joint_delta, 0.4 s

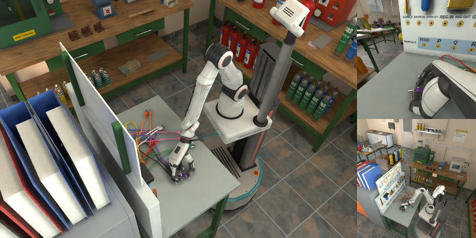R joints -16 23 140 -33 -41 73, 475 279 3, -11 54 -83, 97 22 1, 8, tips 25 47 154, 25 90 157, 9 62 105, -14 57 94, -30 55 85. Torso joints 540. Base. Camera 831 953 1409, -26 -58 -77, -92 39 1

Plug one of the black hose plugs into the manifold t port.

R502505499494495510497t500503500i500500500m500500500r500500500l500501499 B500500500
